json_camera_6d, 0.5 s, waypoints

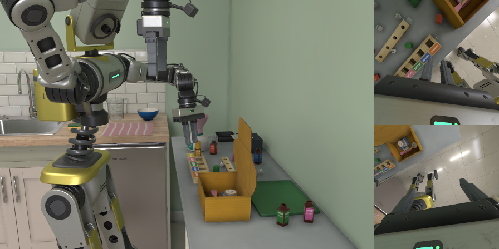R -70 -135 902, 0 97 25, -11 24 -96, 110. L 16 57 1352, 11 99 11, -80 15 -58, 20. Base. Camera 1366, 0 -97 -25
{"right": {"position": [-0.070, -0.135, 0.902], "rotation": [0.994, 0.024, -0.107, -0.110, 0.245, -0.963], "gripper": 0.110}, "left": {"position": [0.016, 0.057, 1.352], "rotation": [0.590, 0.021, -0.807, -0.800, 0.153, -0.580], "gripper": 0.020}, "base": [0.000, 0.000, 0.000]}

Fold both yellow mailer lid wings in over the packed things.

{"right": {"position": [-0.058, -0.126, 0.907], "rotation": [0.987, 0.045, -0.152, -0.157, 0.386, -0.909], "gripper": 0.070}, "left": {"position": [0.043, 0.046, 1.338], "rotation": [0.516, 0.039, -0.856, -0.851, 0.136, -0.507], "gripper": 0.023}, "base": [0.000, 0.000, 0.000]}
